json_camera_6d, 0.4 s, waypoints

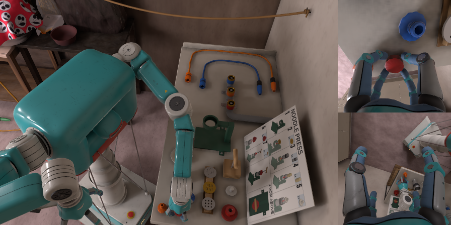R -232 274 767, -1 63 78, 52 -66 54, 126, tips 0 -73 123, 72 0 123, 0 72 123, -72 0 123. L 39 387 1129, -1 63 78, 91 -32 27, 40, tips 0 26 123, 27 0 123, 0 -27 123, -27 0 123. Base. Camera 1147, 1 -63 -78
{"right": {"position": [-0.232, 0.274, 0.767], "rotation": [-0.854, -0.411, 0.319, 0.520, -0.663, 0.539], "gripper": 0.126, "thumb": [0.000, -0.073, 0.123], "index": [0.072, 0.000, 0.123], "middle": [0.000, 0.072, 0.123], "ring": [-0.072, 0.000, 0.123]}, "left": {"position": [0.039, 0.387, 1.129], "rotation": [-0.418, -0.708, 0.569, 0.908, -0.320, 0.270], "gripper": 0.040, "thumb": [0.000, 0.026, 0.123], "index": [0.027, 0.000, 0.123], "middle": [0.000, -0.027, 0.123], "ring": [-0.027, 0.000, 0.123]}, "base": [0.000, 0.000, 0.000]}

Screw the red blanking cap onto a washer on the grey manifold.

{"right": {"position": [-0.232, 0.274, 0.768], "rotation": [-0.854, -0.410, 0.320, 0.520, -0.663, 0.538], "gripper": 0.126, "thumb": [0.000, -0.073, 0.123], "index": [0.072, 0.000, 0.123], "middle": [0.000, 0.072, 0.123], "ring": [-0.072, 0.000, 0.123]}, "left": {"position": [0.039, 0.388, 1.128], "rotation": [-0.415, -0.709, 0.569, 0.910, -0.319, 0.266], "gripper": 0.021, "thumb": [0.000, 0.020, 0.122], "index": [0.019, 0.000, 0.121], "middle": [0.000, -0.018, 0.121], "ring": [-0.020, 0.000, 0.122]}, "base": [-0.001, 0.000, 0.001]}
